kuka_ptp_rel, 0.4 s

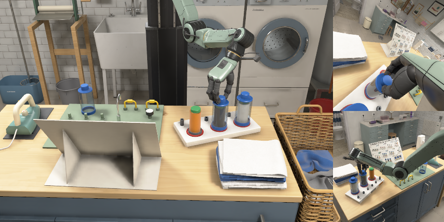R joints -29 33 73 -38 -101 79, 679 190 1043, 1 1 -100, 50 -86 0, 30, tips 19 30 148, 31 80 150, 8 79 150, -14 51 67. Torso joints 819. Camera 1926 -94 1725, -86 3 -51, 5 100 -2

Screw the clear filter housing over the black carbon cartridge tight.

PTP_REL {A1 0.31, A2 9.35, A3 -17.21, A4 2.29, A5 -7.94, A6 24.57}
GRIP(15.3)
SET_thumb({thumb_x 1.1, thumb_y 0.5, thumb_z 0.0})
SET_middle({middle_x 0.1, middle_y 1.0, middle_z 0.0})
